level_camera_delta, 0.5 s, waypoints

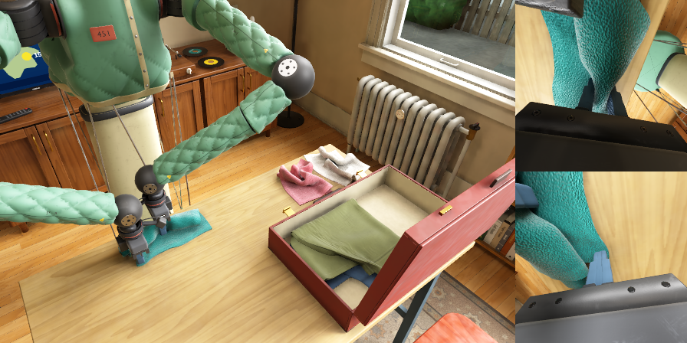R -348 923 715, -1 100 1, 55 1 -83, 0. L -307 918 836, 0 100 0, -51 0 86, 21. Base. Camera 939, 0 63 78, 100 -1 0

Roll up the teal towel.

R501493499499500499501 L501500499500500500533 B500500500
